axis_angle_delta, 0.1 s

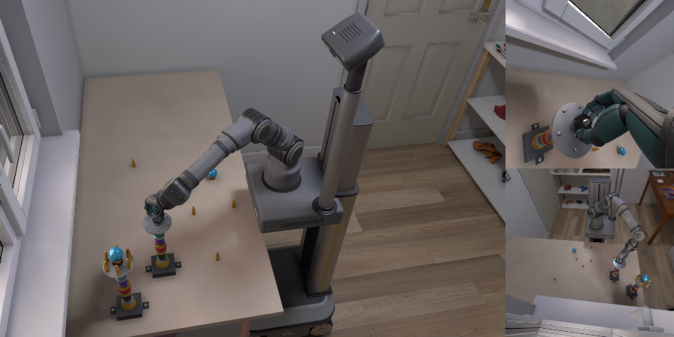R 521 203 279, 0 2 -100, 56 -83 -2, 23, tips 11 21 104, 20 56 105, 5 56 105. Base. Camera 467 1190 1453, -17 -69 -70, -98 19 5

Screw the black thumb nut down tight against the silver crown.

position: 0.0 0.1 0.0; rotation: -0.05 -0.01 -1.00 19.5; gripper: 0.9; thumb: 0.1 0.0 0.0; index: 0.0 0.1 0.0; middle: -0.1 0.0 0.0
base: 0.0 0.0 0.0
